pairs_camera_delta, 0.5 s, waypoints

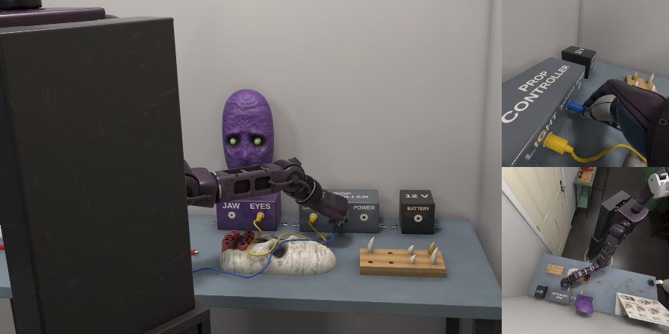R 197 127 1465, 13 66 74, 98 1 -19, 0, tips 11 41 104, 13 53 107, 5 38 57, -8 34 50, -18 33 45. Base. Camera 1390, -5 -96 -28

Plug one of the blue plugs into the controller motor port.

position x=-1 y=-4 z=-5 rotation rx=+0.6 ry=-0.7 rz=-0.5 grip=+4 thumb thumb_x=+2 thumb_y=-17 thumb_z=+0 index index_x=+1 index_y=+3 index_z=-2 middle middle_x=+0 middle_y=-2 middle_z=+3 ring ring_x=+0 ring_y=+0 ring_z=+4 little little_x=+0 little_y=+0 little_z=+4 | base forward=+0 left=+0 turn_left=+0.1
